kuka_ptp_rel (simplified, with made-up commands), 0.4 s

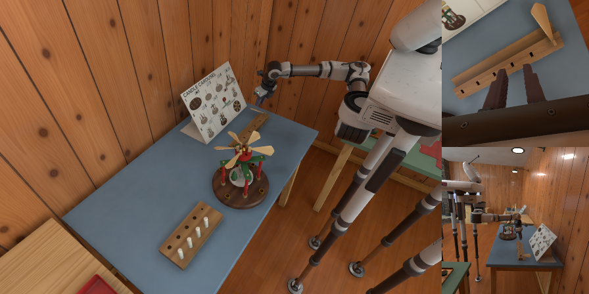R joints 82 92 -91 114 -100 77 -130, 706 -200 175, 25 -6 -97, -27 -96 -1, 24. Torso joints 668. Base. Camera 228 832 990, 40 -57 -72, -81 -58 0

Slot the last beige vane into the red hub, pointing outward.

PTP_REL {A1 3.28, A2 -4.36, A3 -4.63, A4 -9.99, A5 0.52, A6 -6.13, A7 -24.88}
